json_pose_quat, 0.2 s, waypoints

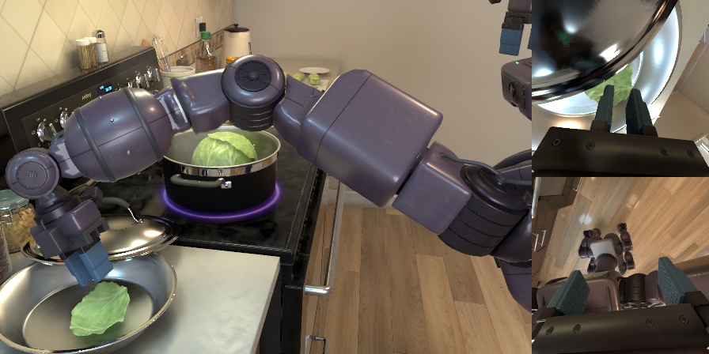R 438 -202 352, 0 0 -100, 0 -100 0, 94. L 541 698 73, -35 -27 -90, -70 -56 44, 20. Camera -149 848 520, 76 -52 -40, -56 -83 1
{"right": {"position": [0.438, -0.202, 0.352], "rotation": [0.000, 1.000, 0.000, 0.000], "gripper": 0.094}, "left": {"position": [0.541, 0.698, 0.073], "rotation": [0.203, 0.878, -0.422, -0.102], "gripper": 0.020}}

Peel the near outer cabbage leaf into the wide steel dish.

{"left": {"position": [0.544, 0.699, 0.081]}}
